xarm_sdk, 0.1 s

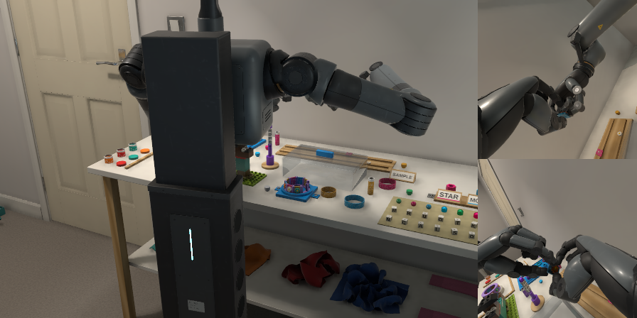R 496 -235 235, -16 84 -52, 95 27 15, 7, tips 17 29 107, 25 60 109, 6 44 65, -13 42 59. L 485 -225 260, 47 -48 -74, -43 61 -67, 10, tips 17 -28 124, 25 -64 125, 6 -44 75, -13 -41 67. Base. Camera -1179 -463 725, 88 29 -38, 30 -95 -3
right.set_servo_cartesian([496.3, -234.9, 234.7, 164.3, -57.3, 119.3])
right.set_gripper_position(60)
right.move_thumb(17.2, 29.0, 107.5)
right.move_index(25.2, 60.2, 108.9)
right.move_middle(5.6, 44.2, 65.4)
right.move_ring(-13.4, 41.5, 58.7)
left.set_servo_cartesian([484.9, -225.1, 260.0, -137.8, 4.6, -140.5])
left.set_gripper_position(86)
left.move_thumb(16.9, -27.8, 123.6)
left.move_index(25.1, -64.3, 124.8)
left.move_middle(5.6, -43.8, 74.9)
left.move_ring(-13.1, -40.6, 66.9)
base.move(0.0, 0.0, 0.0)

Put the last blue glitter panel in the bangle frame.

right.set_servo_cartesian([496.5, -234.9, 234.7, 164.4, -57.3, 119.3])
right.set_gripper_position(0)
right.move_thumb(18.2, 31.7, 106.0)
right.move_index(25.2, 56.6, 107.4)
right.move_middle(5.6, 44.2, 65.3)
right.move_ring(-13.2, 41.0, 58.9)
left.set_servo_cartesian([490.0, -229.4, 250.8, -137.7, 4.6, -140.5])
left.set_gripper_position(91)
left.move_thumb(17.0, -28.0, 123.7)
left.move_index(25.5, -64.0, 124.9)
left.move_middle(5.6, -43.6, 74.7)
left.move_ring(-13.2, -40.6, 67.0)
